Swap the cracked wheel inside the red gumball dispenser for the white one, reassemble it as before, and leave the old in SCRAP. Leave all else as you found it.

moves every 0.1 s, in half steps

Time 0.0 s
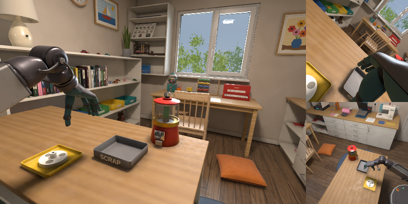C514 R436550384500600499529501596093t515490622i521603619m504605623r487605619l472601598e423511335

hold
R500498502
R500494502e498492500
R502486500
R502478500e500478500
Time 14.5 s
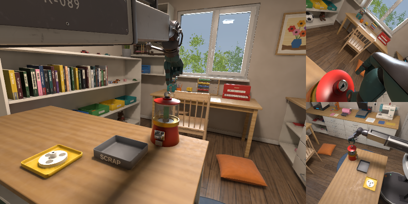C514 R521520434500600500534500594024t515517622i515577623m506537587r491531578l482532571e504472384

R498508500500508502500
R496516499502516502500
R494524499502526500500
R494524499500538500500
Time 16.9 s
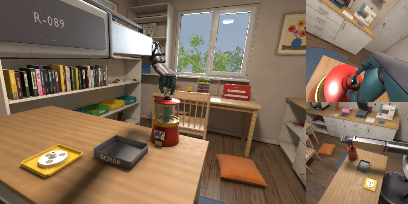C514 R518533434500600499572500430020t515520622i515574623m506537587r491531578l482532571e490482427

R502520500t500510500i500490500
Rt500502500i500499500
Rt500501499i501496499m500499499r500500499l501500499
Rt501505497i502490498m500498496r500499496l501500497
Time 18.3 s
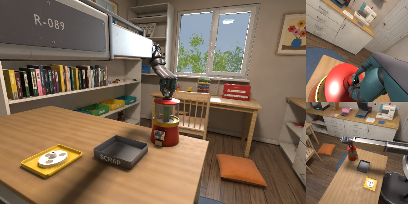C514 R519535434500600499571500430008t515527621i516569623m507532575r492528568l484530559e490485427

R500498502500486500500
R498500502500480500500m500500497r500500497l500501499
R498500502502476500500
R500498502502478500500
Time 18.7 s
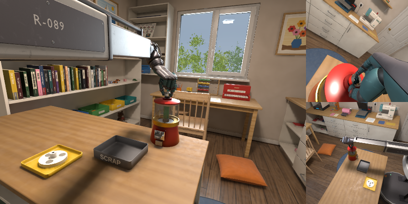C514 R519535434500600500580500440008t516527621i515569623m507532571r492528565l483531557e488485424

R500498502500484500500m500501499r500501498
R500500502500488500500
R500500502500488500500
R500498502500488500500
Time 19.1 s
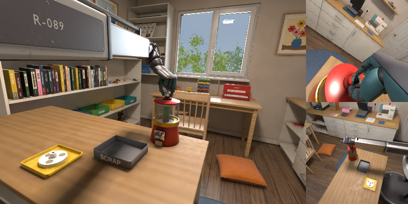C514 R519535434500600499585500448008t516527621i515569623m507533570r492529564l483531556e486485421

R500498502500486500500
R500500502500480502500
R500500502500474502500
R498498500500480500500
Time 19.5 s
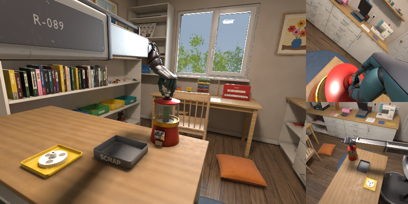C514 R519535434499600499591500458008t516527621i515569623m507533570r492529564l483531556e486485418

hold
hold
R500500502502454500500
R500500500500410500500
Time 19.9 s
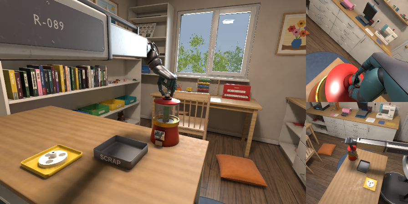C514 R519535434500600499597500474008t515528620i515569623m507533570r492529564l483531556e484485413

R500498498500390500500
R500500498500388500500
R500500498502388500500
R500500498502388500500
